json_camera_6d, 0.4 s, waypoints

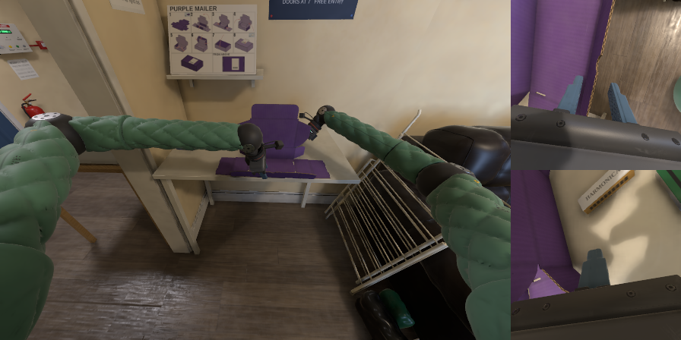R 210 -129 906, -64 68 37, 18 -33 93, 0. L 37 5 692, 28 50 82, -5 86 -50, 40. Base. Camera 501, 0 -78 -62
{"right": {"position": [0.210, -0.129, 0.906], "rotation": [-0.747, -0.659, -0.088, 0.182, -0.330, 0.926], "gripper": 0.000}, "left": {"position": [0.037, 0.005, 0.692], "rotation": [0.959, -0.100, -0.265, -0.049, 0.863, -0.503], "gripper": 0.040}, "base": [0.000, 0.000, 0.000]}

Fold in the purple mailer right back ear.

{"right": {"position": [0.213, -0.118, 0.906], "rotation": [-0.721, -0.648, -0.245, 0.058, -0.408, 0.911], "gripper": 0.000}, "left": {"position": [0.037, 0.027, 0.731], "rotation": [0.961, -0.094, -0.262, -0.053, 0.862, -0.504], "gripper": 0.040}, "base": [0.000, 0.000, 0.000]}
